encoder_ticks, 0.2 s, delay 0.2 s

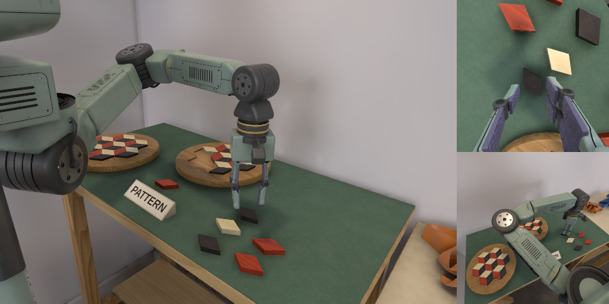R joints -28 108 78 123 69 90 40, 532 -230 915, 0 0 -100, -68 73 0, 42. Torso joints 615. Base. Camera 21 -563 1270, 73 56 -38, 62 -79 3
1726,3278,2940,3452,2830,3067,2502,42,615,0,0,2048

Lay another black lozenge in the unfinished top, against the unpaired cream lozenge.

1730,3259,2979,3467,2867,3042,2495,42,615,0,0,2048
